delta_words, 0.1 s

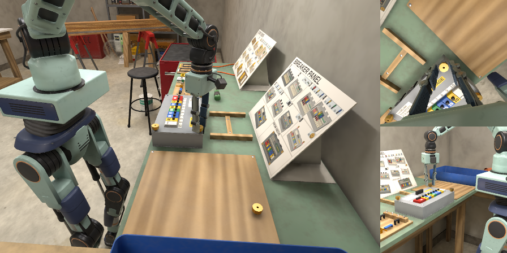R 37 394 657, 0 100 -1, -56 -1 -83, 34. Base. Camera 486, 1 53 85, 100 -1 0

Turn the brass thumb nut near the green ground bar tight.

R down 2 ccw 30
